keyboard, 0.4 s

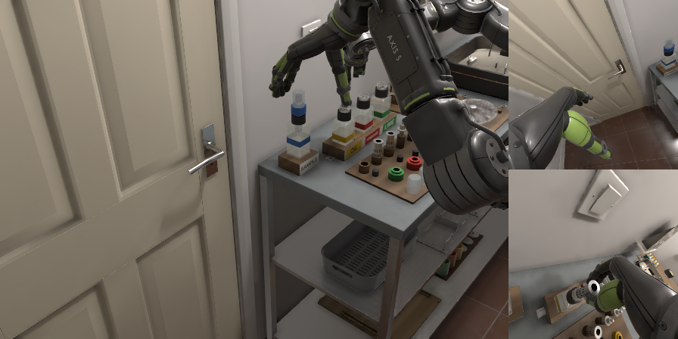R 231 627 1369, 2 100 6, 5 -6 100, 14, tips 15 32 124, 24 61 125, 6 61 125, -10 42 56, -22 41 51. L 87 389 837, 0 100 0, 86 0 -52, 96, tips 15 12 123, 21 -106 124, 4 -106 125, -13 -107 122, -28 -104 102. Base. Camera 831, -2 54 84, 100 4 0

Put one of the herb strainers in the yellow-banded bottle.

R> f32 x13
